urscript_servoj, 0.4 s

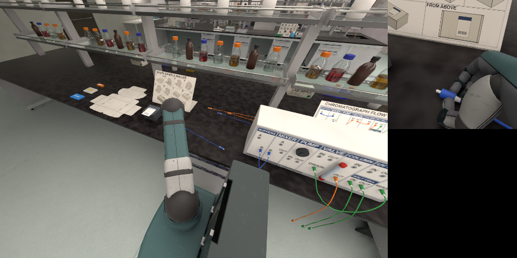R joints 57 59 86 -16 51, 483 -582 807, 60 -6 -80, -9 -100 1, 3, tips 19 33 107, 18 58 108, 7 43 74. Torso joints 606. Base. Head -66 46. Camera -28 100 1559, 29 -64 -72, -91 -41 0
servoj([0.9914, 1.0314, 1.4986, -0.2748, 0.8944])
rq_move(248)
set_thumb([0.019, 0.033, 0.107])
set_index([0.018, 0.058, 0.108])
set_middle([0.007, 0.043, 0.074])
set_torso([0.606])
set_base([0.000, 0.000, 0.0000])
set_head([-1.1492, 0.7981])

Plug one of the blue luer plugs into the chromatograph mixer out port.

servoj([0.9898, 1.0380, 1.4989, -0.2732, 0.8965])
rq_move(254)
set_thumb([0.019, 0.043, 0.102])
set_index([0.020, 0.050, 0.104])
set_middle([0.007, 0.043, 0.070])
set_base([0.000, 0.000, 0.0002])
set_head([-1.1465, 0.7980])
